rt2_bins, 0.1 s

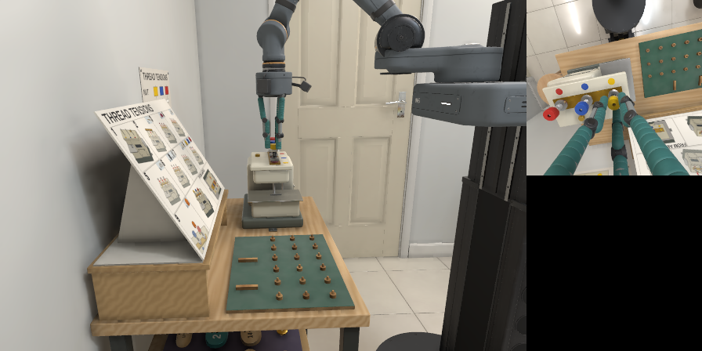R 510 -143 240, 0 0 -100, -52 85 0, 24. Base. Camera 561 832 413, -2 -96 -26, -100 2 -2

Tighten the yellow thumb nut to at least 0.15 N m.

0 128 128 128 128 128 85 225 128 128 128
